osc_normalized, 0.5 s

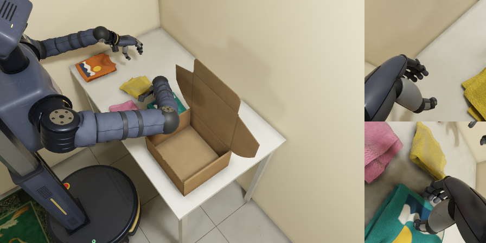R 538 34 804, 22 -13 -97, 5 99 -13, 52, tips 15 13 125, 21 80 126, 4 80 126, -12 80 122, -27 83 109. L 556 295 903, 17 -1 -98, -98 9 -17, 50, tips 15 -14 125, 21 -79 125, 4 -79 125, -13 -80 122, -28 -82 109. Base. Camera 79 -804 1933, 34 48 -81, 81 -58 0

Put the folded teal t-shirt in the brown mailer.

[0.001, -0.022, -0.008, 0.000, 0.000, 0.000, 0.26, -0.001, 0.050, 0.002, 0.000, -0.071, 0.000, 0.000, -0.061, 0.000, 0.000, -0.054, 0.000, 0.000, -0.067, 0.000, 0.000, 0.000, 0.000, 0.000, 0.000, 0.000, -0.05, 0.000, 0.000, 0.000, 0.000, 0.000, 0.000, 0.000, 0.000, 0.000, 0.000, 0.000, 0.000, 0.000, 0.000, 0.000, 0.000, 0.000, 0.000]
